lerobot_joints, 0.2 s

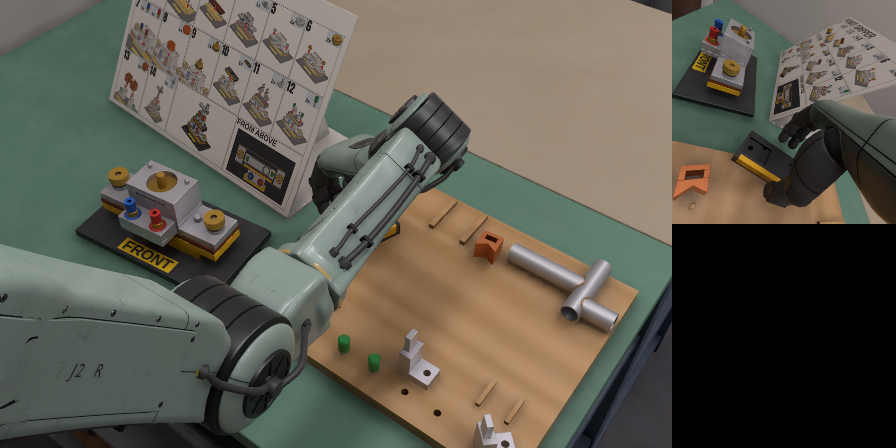R joints 13 29 64 34 -78 -68, 698 -18 57, 0 0 -100, 61 79 0, 66, tips 20 14 149, 31 99 150, 8 100 150, -14 48 80. Torso joints 807. Base. Camera 15 -265 819, 64 25 -73, 36 -93 -1
{"j1.pos": 12.8, "j2.pos": 29.0, "j3.pos": 64.3, "j4.pos": 33.9, "j5.pos": -78.3, "j6.pos": -67.8, "grip.pos": 58, "thumb_x.pos": 19.8, "thumb_y.pos": 13.6, "thumb_z.pos": 148.5, "index_x.pos": 30.7, "index_y.pos": 98.9, "index_z.pos": 149.9, "middle_x.pos": 7.6, "middle_y.pos": 99.5, "middle_z.pos": 149.9, "ring_x.pos": -13.5, "ring_y.pos": 48.3, "ring_z.pos": 79.7, "t1.pos": 807.1, "forward.pos": 0.0, "left.pos": 0.0, "turn_left.pos": 0.0}

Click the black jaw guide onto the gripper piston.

{"j1.pos": 12.9, "j2.pos": 29.0, "j3.pos": 62.1, "j4.pos": 34.2, "j5.pos": -76.4, "j6.pos": -69.2, "grip.pos": 58, "thumb_x.pos": 19.9, "thumb_y.pos": 13.3, "thumb_z.pos": 148.5, "index_x.pos": 30.7, "index_y.pos": 98.3, "index_z.pos": 149.9, "middle_x.pos": 7.7, "middle_y.pos": 99.3, "middle_z.pos": 149.8, "ring_x.pos": -13.5, "ring_y.pos": 47.6, "ring_z.pos": 79.5, "t1.pos": 807.1, "forward.pos": 0.0, "left.pos": 0.0, "turn_left.pos": 0.0}
